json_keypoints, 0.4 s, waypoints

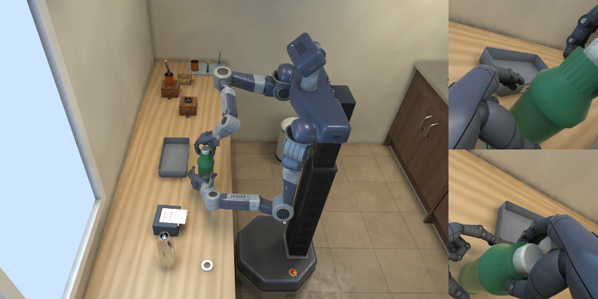R 454 1 219, -1 -3 -100, 94 -34 0, 50, tips 17 14 125, 23 79 125, 7 79 126, -10 43 56, -22 42 51. L 462 29 117, -28 -90 -34, -95 30 0, 96, tips 15 11 123, 24 -105 124, 6 -105 125, -10 -40 67, -22 -39 59. Base. Camera 416 1204 1346, -3 -74 -67, -100 1 3
{"right": {"points": [455.3, 3.7, 338.9, 421.2, 12.6, 218.9, 486.9, -11.5, 218.9], "thumb": [16.6, 14.2, 124.6], "index": [23.5, 79.1, 125.5], "middle": [6.6, 79.4, 125.7], "ring": [-10.2, 42.9, 56.2], "little": [-21.8, 41.7, 50.7]}, "left": {"points": [496.3, 136.6, 157.6, 407.0, 46.5, 116.7, 517.5, 11.5, 116.9], "thumb": [15.1, 11.3, 123.0], "index": [24.1, -104.5, 124.3], "middle": [5.9, -105.4, 125.3], "ring": [-9.7, -39.7, 66.6], "little": [-21.6, -39.3, 59.2]}, "base": [0.0, 0.0, 0.000]}

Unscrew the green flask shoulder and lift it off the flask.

{"right": {"points": [455.4, 4.0, 340.3, 428.1, 10.3, 220.4, 480.1, -8.7, 220.3], "thumb": [18.6, 56.2, 110.6], "index": [20.9, 57.6, 121.3], "middle": [5.9, 57.3, 119.0], "ring": [-10.5, 42.4, 56.0], "little": [-21.1, 40.9, 51.3]}, "left": {"points": [489.1, 114.2, 149.8, 399.9, 24.1, 108.7, 510.5, -10.8, 108.9], "thumb": [15.1, 12.0, 123.1], "index": [24.2, -104.5, 124.3], "middle": [6.0, -105.2, 125.3], "ring": [-9.8, -39.6, 66.6], "little": [-21.5, -39.4, 59.2]}, "base": [-0.1, 0.0, 0.000]}
